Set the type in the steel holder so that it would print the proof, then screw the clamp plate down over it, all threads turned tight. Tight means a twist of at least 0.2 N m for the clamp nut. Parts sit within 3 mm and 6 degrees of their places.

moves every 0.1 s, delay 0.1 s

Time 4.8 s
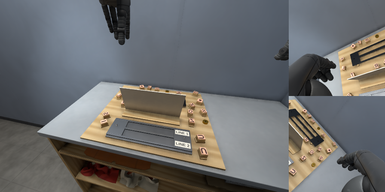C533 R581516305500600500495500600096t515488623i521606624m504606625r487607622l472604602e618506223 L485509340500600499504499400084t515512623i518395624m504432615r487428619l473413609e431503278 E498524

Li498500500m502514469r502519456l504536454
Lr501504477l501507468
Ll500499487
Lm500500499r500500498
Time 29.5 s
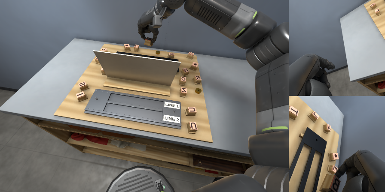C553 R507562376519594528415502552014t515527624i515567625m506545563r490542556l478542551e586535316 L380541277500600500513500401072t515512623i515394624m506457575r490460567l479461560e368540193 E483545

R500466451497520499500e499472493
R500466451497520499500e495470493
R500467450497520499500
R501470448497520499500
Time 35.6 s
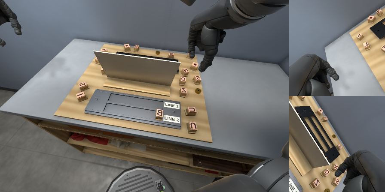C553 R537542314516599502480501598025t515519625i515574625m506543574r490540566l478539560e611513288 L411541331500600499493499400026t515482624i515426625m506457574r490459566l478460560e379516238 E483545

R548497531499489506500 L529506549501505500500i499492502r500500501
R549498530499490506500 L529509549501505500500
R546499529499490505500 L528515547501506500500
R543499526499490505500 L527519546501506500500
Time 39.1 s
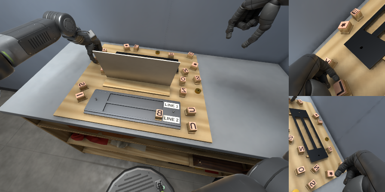C553 R570540337500600500454500589025t515519625i515574625m506543574r490540566l478539560e628540275 L441593380500600500468500405022t515479624i515428626m506457574r490460566l478461559e412543282 E483545

Lt500499500i500503500m500500501r500500501
L500499498t500497500i500505500
Lt500496500
Lt500499500i499500500
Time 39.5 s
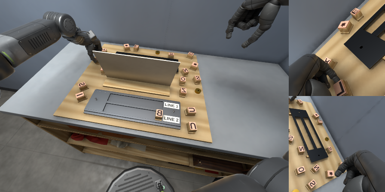C553 R570540337500600500454500589025t515519625i515574625m506543574r490540566l478539560e628540275 L441593380500600500468500405017t515476624i515432625m506457574r490460566l478461560e412543282 E483545

L499499499t500497500i500504499m500500499r500500499
Lt500493499i501509498m500500497r500500497l501499498
Lt501490498i502512497l501499497
Lt501490497m500500497r500500497
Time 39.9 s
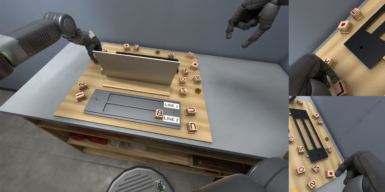C553 R570540337500600500454500589025t515519625i515574625m506543574r490540566l478539560e628540275 L441593380500600500468500405015t515475624i515434625m507457573r490460565l478461559e412543282 E483545

Lt501488497i502512497m500500497r500500497l501500498
L499497498m500500497r500500497l501500498
L499494499m500500497r500500497l500500498
L499486499
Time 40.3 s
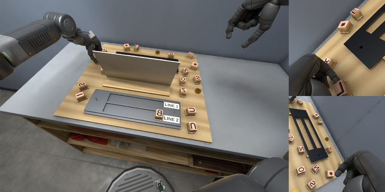C553 R570540337500600500454500589025t515519625i515574625m506543574r490540566l478539560e628540275 L441593380500600500468500405014t515474624i515434625m507456569r490460561l479460555e412543282 E483545

L500479497m500500497r500500497l500500498
L500473492499499500500e498482496
L500471483m500500497r500499497l500499498
L499475467499499500500
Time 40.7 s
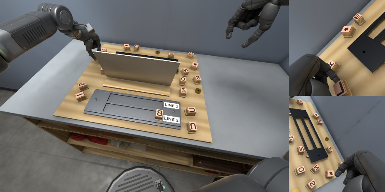C553 R570540337500600500454500589025t515519625i515574625m506543574r490540566l478539560e628540275 L441586379500600500469500405014t515474624i515434625m507456566r490460559l479460553e411539281 E483545

L497483453498498500500
L495489446497498500500m500499498r499499499l500499499
L496491444497498500500e466481467
L496493443497498500500e468482466
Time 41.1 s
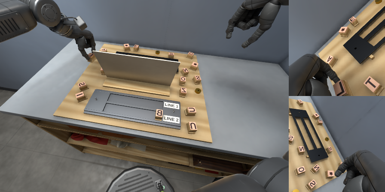C553 R570540337500600500454500589025t515519625i515574625m506543574r490540566l478539560e628540276 L441578363499600498471498404014t515474624i515434625m507456564r490459557l478459552e398530270 E483545

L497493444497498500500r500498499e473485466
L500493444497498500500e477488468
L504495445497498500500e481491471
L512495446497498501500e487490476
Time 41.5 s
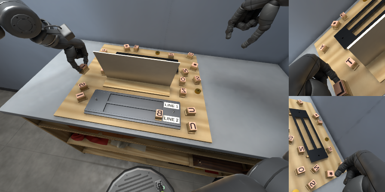C553 R570540337500600500454500589025t515519625i515574625m506543574r490540566l478539560e628540276 L440576340499600495474495404015t515474624i515434625m507455563r490457556l478459551e386524256 E483545

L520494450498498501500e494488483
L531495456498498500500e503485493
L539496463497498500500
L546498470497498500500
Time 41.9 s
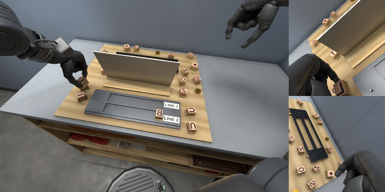C553 R570540337500600500454500589025t515519625i515574625m506543574r490540566l478539560e628540276 L448574320499600492477492403015t515474624i515434625m507455563r490457556l478459551e383519249 E483545

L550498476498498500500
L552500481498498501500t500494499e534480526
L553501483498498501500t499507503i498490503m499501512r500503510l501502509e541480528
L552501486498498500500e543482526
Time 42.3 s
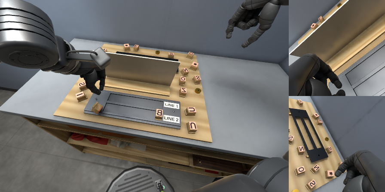C553 R570540337500600500454500589025t515519625i515574625m506543574r490540566l478539560e628540276 L469574310498599489480489403000t516463622i517446622m507455562r490457556l478459551e393512256 E483545

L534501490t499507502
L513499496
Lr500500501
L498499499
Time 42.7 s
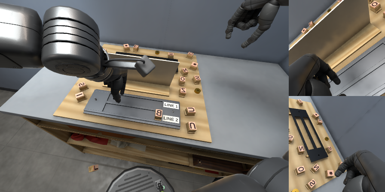C553 R570540337500600500454500589025t515519625i515574625m506543574r490540566l478539560e627540276 L483575306498599487482487402010t515471625i515435626m506457574r490460566l479461560e404507263 E483545

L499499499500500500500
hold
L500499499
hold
